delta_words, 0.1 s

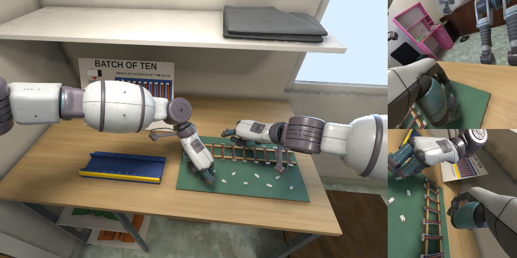R 188 535 456, 9 91 41, -81 -17 55, 0, tips 44 96 117, 41 136 150, 7 49 80. L 20 604 351, 5 100 -5, -70 7 71, 9, tips 25 -38 133, 26 -79 135, 8 -54 92. Base. Head 0 46. Camera 630, 0 72 70, 100 0 0

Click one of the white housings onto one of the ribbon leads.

R right 0t500500500i500500500m500500500 L right 6 down 3 near 1 tipaway 1 open 1t500500500i499500500m500500500 B500500500
